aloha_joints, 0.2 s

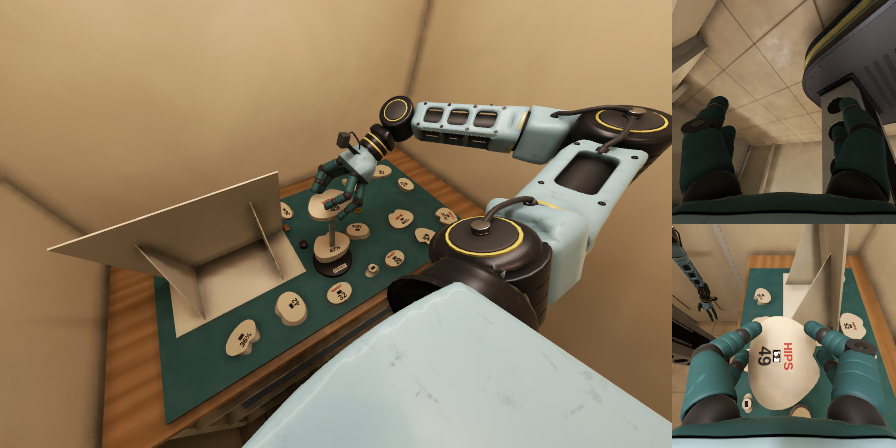R joints 60 106 -67 117 146 -63 9, 376 -304 1125, 20 76 -61, 97 -25 1, 42, tips 19 -30 130, 19 28 130, -19 46 131, -19 -48 131. L joints -7 20 -83 23 -84 21 -61, -79 289 505, -42 -12 -90, 62 -76 -19, 112, tips 19 66 131, 19 -66 131, -19 -66 131, -19 66 131. Torso joints 783. Base. Head -46 50. Camera 104 -56 1479, 44 -46 -77, -72 -70 0
[-0.125, 0.347, -1.451, 0.398, -1.462, 0.363, -1.061, 1.00, 0.019, 0.066, 0.131, 0.019, -0.066, 0.131, -0.019, -0.066, 0.131, -0.019, 0.066, 0.131, 1.049, 1.854, -1.175, 2.042, 2.556, -1.104, 0.158, 0.38, 0.019, -0.030, 0.130, 0.019, 0.028, 0.130, -0.019, 0.046, 0.131, -0.019, -0.048, 0.131, 0.783, 0.000, 0.000, 0.000, -0.797, 0.880]

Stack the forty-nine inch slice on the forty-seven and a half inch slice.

[-0.124, 0.348, -1.452, 0.399, -1.462, 0.363, -1.059, 1.00, 0.019, 0.066, 0.131, 0.019, -0.066, 0.131, -0.019, -0.066, 0.131, -0.019, 0.066, 0.131, 1.015, 1.833, -1.242, 2.032, 2.547, -1.043, 0.081, 0.38, 0.018, -0.030, 0.130, 0.019, 0.028, 0.130, -0.019, 0.034, 0.131, -0.019, -0.036, 0.131, 0.783, 0.000, 0.000, 0.000, -0.797, 0.880]
